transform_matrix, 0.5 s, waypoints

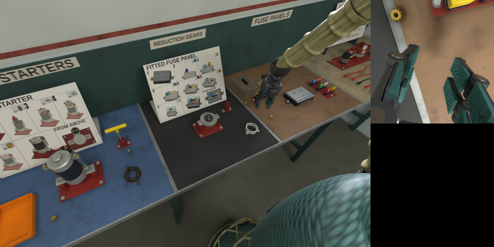R 596 -384 61, 6 -4 -100, -57 -82 0, 46. Camera 204 326 730, 55 -32 -77, -51 -86 -1
matrix: 0.819 -0.571 0.056 0.596 -0.569 -0.821 -0.038 -0.384 0.068 -0.001 -0.998 0.061; gripper: 0.046

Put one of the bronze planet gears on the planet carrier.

matrix: 0.819 -0.571 0.056 0.613 -0.570 -0.821 -0.038 -0.376 0.068 0.000 -0.998 0.061
